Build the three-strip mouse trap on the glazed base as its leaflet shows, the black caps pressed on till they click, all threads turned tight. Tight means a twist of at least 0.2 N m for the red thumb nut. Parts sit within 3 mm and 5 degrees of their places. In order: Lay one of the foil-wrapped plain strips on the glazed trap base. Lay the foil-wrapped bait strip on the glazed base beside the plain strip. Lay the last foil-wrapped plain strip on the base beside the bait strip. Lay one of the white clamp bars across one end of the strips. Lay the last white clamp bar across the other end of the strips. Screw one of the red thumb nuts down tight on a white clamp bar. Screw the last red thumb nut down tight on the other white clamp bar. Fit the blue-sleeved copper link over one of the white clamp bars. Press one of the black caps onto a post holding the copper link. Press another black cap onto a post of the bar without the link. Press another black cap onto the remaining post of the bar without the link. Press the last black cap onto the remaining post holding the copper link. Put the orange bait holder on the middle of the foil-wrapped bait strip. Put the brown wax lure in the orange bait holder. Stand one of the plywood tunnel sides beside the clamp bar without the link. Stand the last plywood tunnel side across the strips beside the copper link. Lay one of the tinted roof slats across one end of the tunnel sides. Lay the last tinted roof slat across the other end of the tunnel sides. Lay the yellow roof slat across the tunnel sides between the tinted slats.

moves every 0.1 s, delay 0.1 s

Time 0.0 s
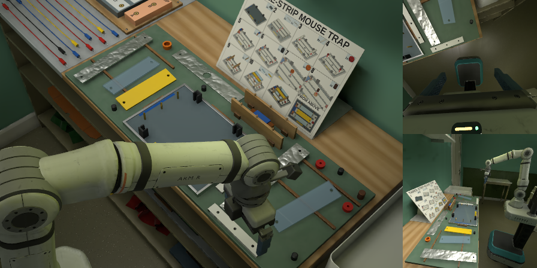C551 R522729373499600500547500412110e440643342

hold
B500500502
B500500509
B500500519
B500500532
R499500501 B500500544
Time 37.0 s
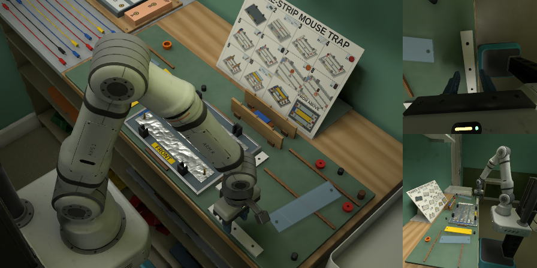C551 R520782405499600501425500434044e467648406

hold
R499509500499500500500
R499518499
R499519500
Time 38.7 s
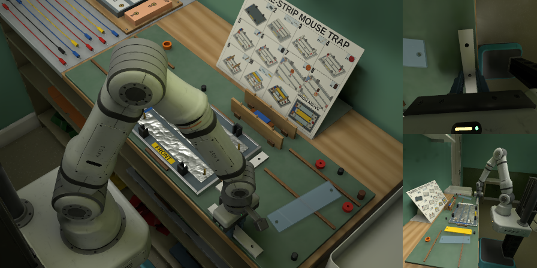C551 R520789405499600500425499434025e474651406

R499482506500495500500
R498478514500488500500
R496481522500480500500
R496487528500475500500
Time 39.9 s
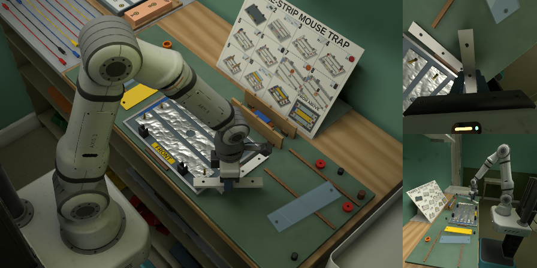C551 R516777434499600500506500400025e461647416

R495495531500474500500
R495495531500473500500
R496495530501473500500
R496497527501476501500
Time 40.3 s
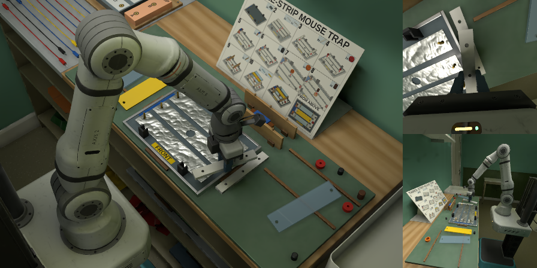C551 R515775447500600499543499410025e460647420

R496501523500479500500
R497506516500486500500
R498509509500492500500
R500507503
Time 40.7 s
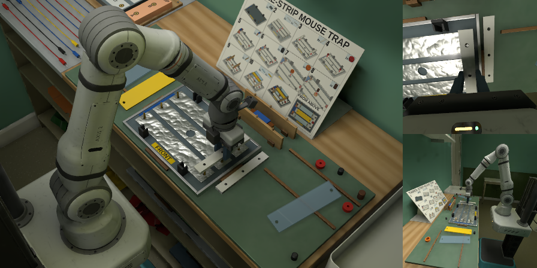C551 R513776456499600499565500424025e461648424

hold
hold
hold
R500500500
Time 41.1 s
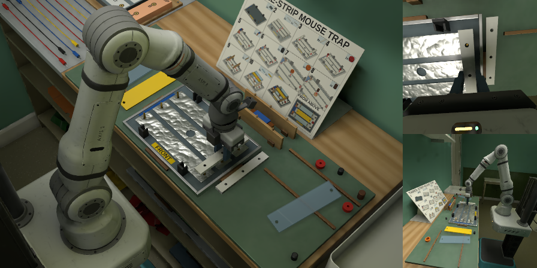C551 R513777456499600499566500425025e462648425

R500502500
R500504500
R500505500
R500505500
R499505499
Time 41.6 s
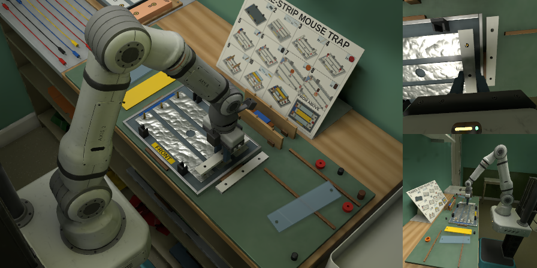C551 R513779456500600499566500425025e463649426

R499506499
R500506500
R500505500
R500505500
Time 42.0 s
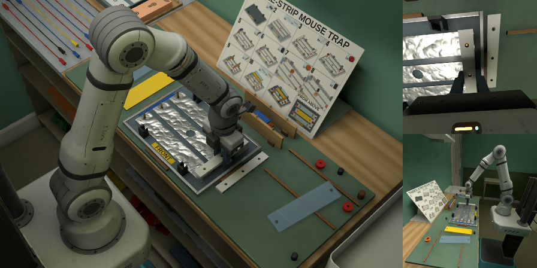C551 R513781456499600499566500425025e465650427

R500505500
R500505500
R500505500
R500505500
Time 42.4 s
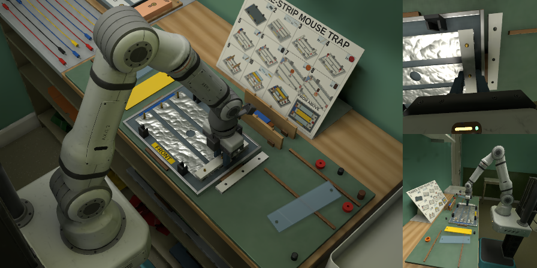C551 R513784456499600499566500425025e467650428

R500504500
R500502500
hold
hold
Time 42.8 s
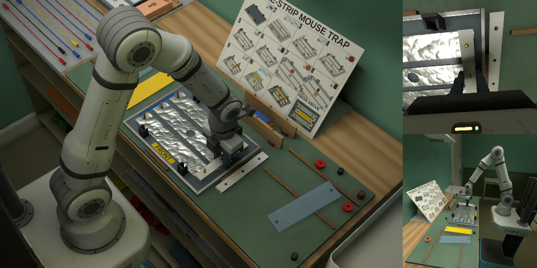C551 R513785456499600499566500425025e468651429

R500500500
hold
hold
hold
R500500500500500500513
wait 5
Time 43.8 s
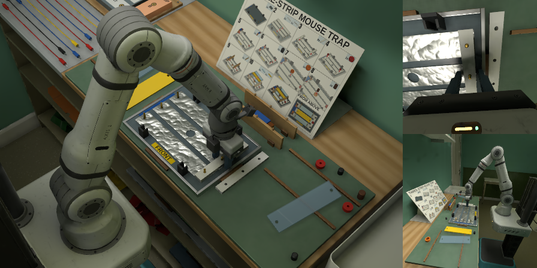C551 R513785456499600499566500425038e468651428

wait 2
R502489500
R507479501
R522476504
R539482507
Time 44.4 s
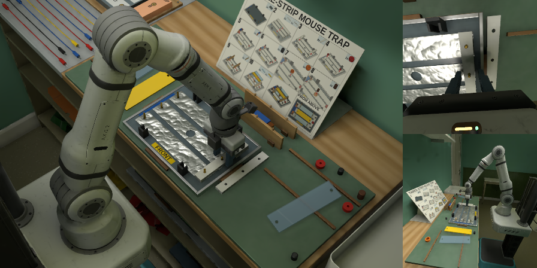C551 R515781456500600499566500425038e465650427

R552493510
R555502511
R554508510
R550511509
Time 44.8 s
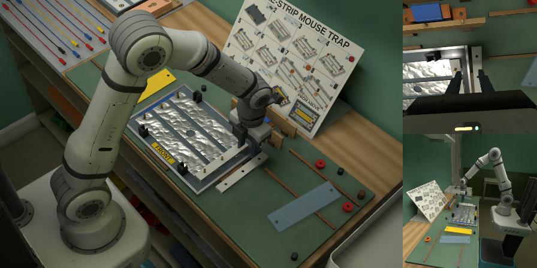C551 R534777460499600499566500425038e475654429

R537512507
R522512505
R510507502
hold
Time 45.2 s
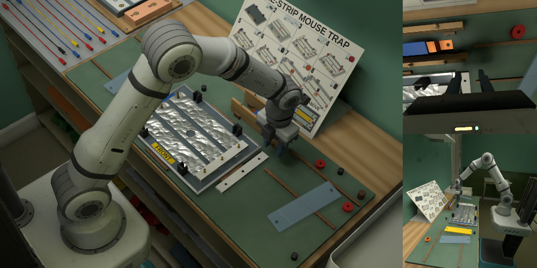C551 R550781462499600499566500425038e487662433

hold
hold
hold
R499508500
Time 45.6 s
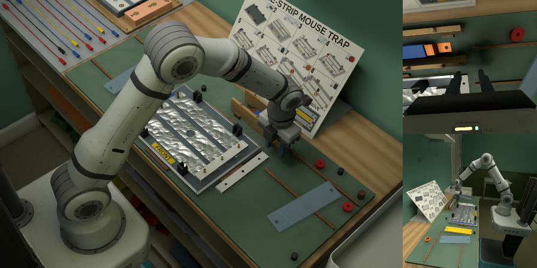C551 R551782462499600499566500425038e487663433

R499515500501501500500
R499518500
R500514500500500500500
R499508498
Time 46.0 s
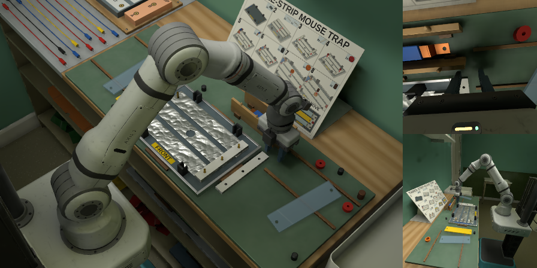C551 R550787462499600500565501424038e490665434

R498503496
R499500494
R500499494
R502500494
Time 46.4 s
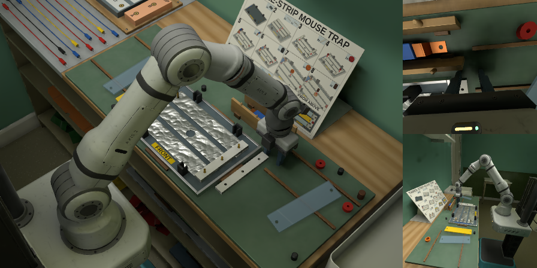C551 R550789461499600500566500425038e490665434

R502500493
R501500492
R501499493
R501498496
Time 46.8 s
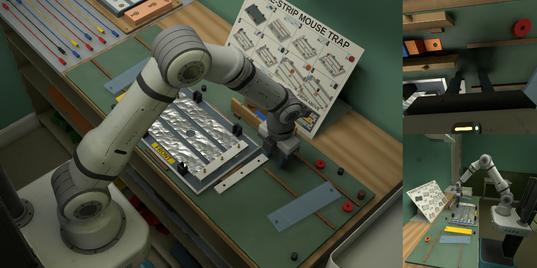C551 R551789458499600500566500425038e491665432

R501496499
R501492501
R498487500500500500496
R489485497500502500500
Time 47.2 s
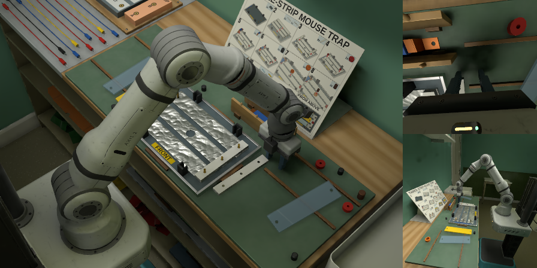C551 R551787457499600500566500425038e490665432

R478487493500504500500
R470491490500506500500
R468495489500506500500
R474498491500505500500
